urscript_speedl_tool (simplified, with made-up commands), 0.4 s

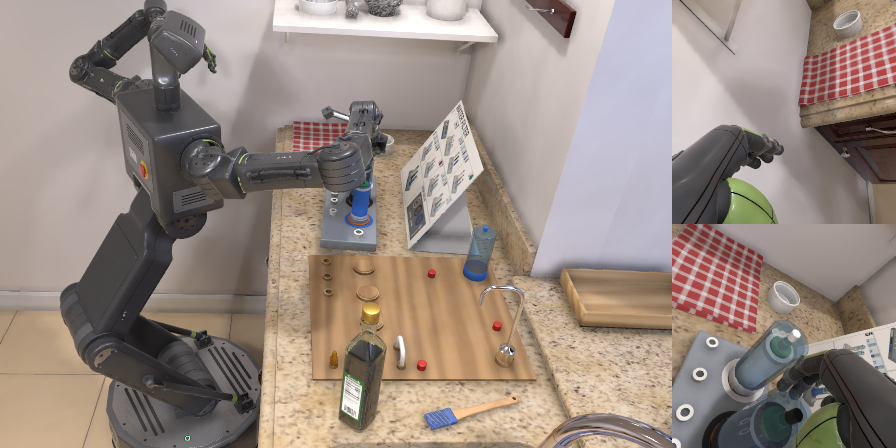R 134 863 1554, 0 100 0, 34 0 94, 65, tips 15 6 125, 24 86 125, 6 87 125, -10 40 66, -21 39 60. L -388 771 1908, 1 100 0, -83 0 -55, 96, tips 15 12 123, 21 -106 124, 4 -106 125, -13 -107 122, -28 -104 102. Base. Camera 1022, 4 57 82, 100 -7 0

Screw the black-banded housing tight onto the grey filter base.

right: speedl(in_tool([-0.001, -0.001, 0.002, 0.02, 0.01, -1.68]), a=5)
right: rq_move(81)
right: set_thumb([0.000, 0.000, 0.000])
right: set_index([0.000, 0.000, 0.000])
right: set_middle([0.000, 0.000, 0.000])
right: set_ring([0.000, 0.000, 0.000])
right: set_little([0.000, 0.000, 0.000])
left: speedl(in_tool([0.001, -0.001, 0.000, 0.00, 0.00, 0.00]), a=5)
left: rq_move(0)
left: set_thumb([0.000, 0.000, 0.000])
left: set_index([0.000, 0.000, 0.000])
left: set_middle([0.000, 0.000, 0.000])
left: set_ring([0.000, 0.000, 0.000])
left: set_little([0.000, 0.000, 0.000])
set_base([0.000, 0.000, 0.000])
